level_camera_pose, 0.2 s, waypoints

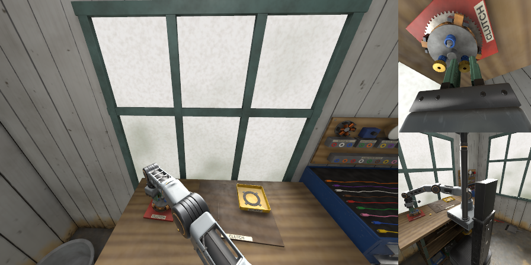R -242 675 511, 0 100 0, -45 0 -89, 22. Base. Camera 771, 0 46 89, 100 0 0
R440669378500600500455500411022 B500500500

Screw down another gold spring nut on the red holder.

R440669378500600501417500444000
